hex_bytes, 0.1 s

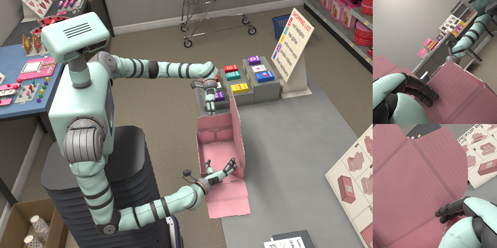R 13 956 924, 19 6 98, 98 -11 -18, 81, tips 13 -5 103, 18 90 104, 3 90 105. L -4 911 1165, 2 91 -40, -5 40 91, 54, tips 13 -6 105, 18 -73 105, 3 -72 105. Base. Camera 1832, -8 63 77, 99 12 0

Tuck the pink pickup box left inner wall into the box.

80080080080080080000080080080080080080080080080080278083B7D48077FE52A800800800800800800800800800800800800
